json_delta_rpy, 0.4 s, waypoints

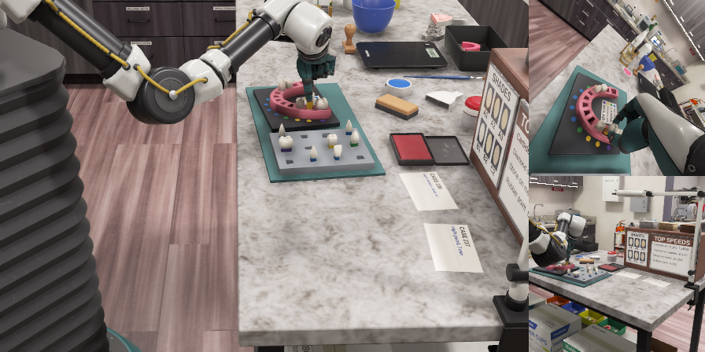R 566 -366 79, 9 -2 -100, 84 54 7, 5, tips 15 33 124, 16 61 125, 6 45 63, -10 42 56, -22 42 51. Base. Camera -489 -1150 706, 64 55 -54, 66 -75 1

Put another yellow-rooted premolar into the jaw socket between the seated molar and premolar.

{"arm": {"position": {"x": -0.5, "y": 0.3, "z": -3.0}, "rotation": {"roll": 0.0, "pitch": 0.0, "yaw": -0.2}, "grip": 0.00, "thumb": {"thumb_x": 1.5, "thumb_y": 17.0, "thumb_z": -6.0}, "index": {"index_x": 3.0, "index_y": -17.6, "index_z": -6.6}, "middle": {"middle_x": 0.0, "middle_y": 0.0, "middle_z": -0.1}, "ring": {"ring_x": -0.1, "ring_y": -0.7, "ring_z": 0.4}, "little": {"little_x": 0.6, "little_y": -0.8, "little_z": 0.1}}}
